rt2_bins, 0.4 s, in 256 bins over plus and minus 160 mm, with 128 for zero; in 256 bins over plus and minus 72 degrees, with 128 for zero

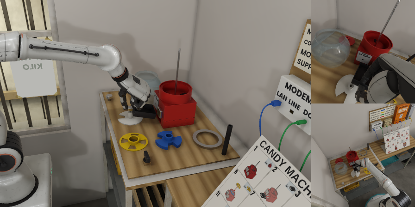R 541 147 93, -13 27 -95, 98 -8 -16, 9, tips 21 44 176, 22 84 178, 9 64 89, -15 60 79, -31 60 72. Base. Camera 312 -829 701, 28 81 -51, 95 -30 5

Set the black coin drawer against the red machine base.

0 130 127 120 127 133 127 255 128 128 128 128 128 128 128 128 128 128 128 128 128 128 128 128 128 128
